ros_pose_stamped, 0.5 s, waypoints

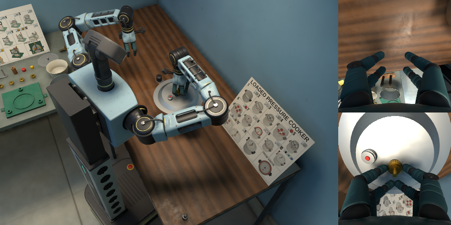R 384 -95 215, 4 -7 -100, 89 46 0, 27, tips 18 -21 130, 19 22 131, -19 7 126, -19 -7 126. L 364 296 233, 0 0 -100, -41 -91 0, 39, tips 18 28 131, 19 -28 131, -19 -27 131, -19 27 131. Base. Camera -290 -797 1282, 40 47 -78, 76 -65 0
right_pose: {position: {x: 0.3840, y: -0.0949, z: 0.2154}, orientation: {x: 0.519, y: 0.853, z: -0.021, w: 0.037}}
right_gripper: {position: 0.0269}
right_thumb: {thumb_x: 0.0179, thumb_y: -0.0207, thumb_z: 0.1303}
right_index: {index_x: 0.0186, index_y: 0.0224, index_z: 0.1313}
right_middle: {middle_x: -0.0186, middle_y: 0.0070, middle_z: 0.1264}
right_ring: {ring_x: -0.0186, ring_y: -0.0073, ring_z: 0.1263}
left_pose: {position: {x: 0.3636, y: 0.2958, z: 0.2327}, orientation: {x: -0.978, y: 0.208, z: 0.001, w: 0.001}}
left_gripper: {position: 0.0394}
left_thumb: {thumb_x: 0.0180, thumb_y: 0.0277, thumb_z: 0.1313}
left_index: {index_x: 0.0186, index_y: -0.0279, index_z: 0.1310}
left_middle: {middle_x: -0.0186, middle_y: -0.0275, middle_z: 0.1312}
left_ring: {ring_x: -0.0186, ring_y: 0.0273, ring_z: 0.1309}
base: {forward: 0.0000, left: 0.0000, turn_left: 0.000}

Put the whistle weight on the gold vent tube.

right_pose: {position: {x: 0.3847, y: -0.0949, z: 0.2566}, orientation: {x: 0.521, y: 0.853, z: -0.021, w: 0.036}}
right_gripper: {position: 0.0349}
right_thumb: {thumb_x: 0.0189, thumb_y: -0.0251, thumb_z: 0.1310}
right_index: {index_x: 0.0186, index_y: 0.0256, index_z: 0.1313}
right_middle: {middle_x: -0.0186, middle_y: 0.0250, middle_z: 0.1305}
right_ring: {ring_x: -0.0186, ring_y: -0.0246, ring_z: 0.1304}
left_pose: {position: {x: 0.3635, y: 0.2954, z: 0.2328}, orientation: {x: -0.978, y: 0.208, z: 0.001, w: 0.002}}
left_gripper: {position: 0.0396}
left_index: {index_x: 0.0186, index_y: -0.0276, index_z: 0.1310}
left_middle: {middle_x: -0.0186, middle_y: -0.0273, middle_z: 0.1312}
left_ring: {ring_x: -0.0186, ring_y: 0.0272, ring_z: 0.1312}
base: {forward: 0.0001, left: -0.0001, turn_left: 0.000}
